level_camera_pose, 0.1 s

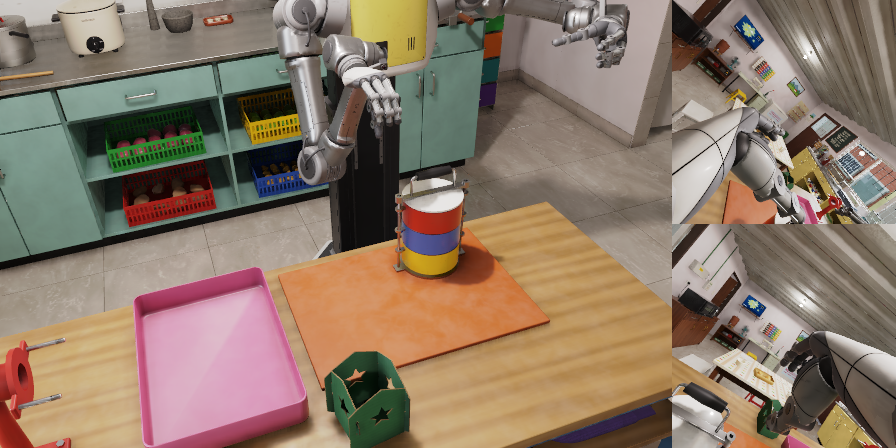R 74 535 1088, 22 75 -62, 23 -66 -71, 74, tips 11 6 134, 25 96 136, 6 96 135, -11 96 131. L 491 440 1227, -90 4 -44, -44 6 90, 104, tips 9 10 133, 25 -112 135, 7 -113 135, -11 -113 131. Base. Camera 888, -3 58 81, 100 5 0
R518634522522575438523434429074t500500500i500500500m500500500r500500500 L623610557410504456456506590104t500500500i500500500m500500500r500500500 B500500500

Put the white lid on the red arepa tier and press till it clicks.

R518634522520575437523434429074 L623610557410505456456506590104
